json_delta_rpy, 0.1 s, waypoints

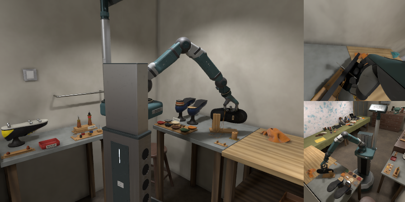R 525 -408 156, 10 21 -97, 48 -86 -13, 5, tips 18 32 106, 18 62 108, 6 43 74. Base. Camera -869 -701 495, 81 55 -19, 56 -83 0

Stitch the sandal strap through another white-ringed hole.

{"arm": {"position": {"x": 0.8, "y": -1.4, "z": 0.7}, "grip": 0.00, "thumb": {"thumb_x": 0.0, "thumb_y": 5.0, "thumb_z": 0.0}, "index": {"index_x": 1.0, "index_y": -5.0, "index_z": 0.0}, "middle": {"middle_x": -0.2, "middle_y": -0.7, "middle_z": 0.6}}, "base": {"forward": 0.2, "left": 0.0, "turn_left": 0.0}}
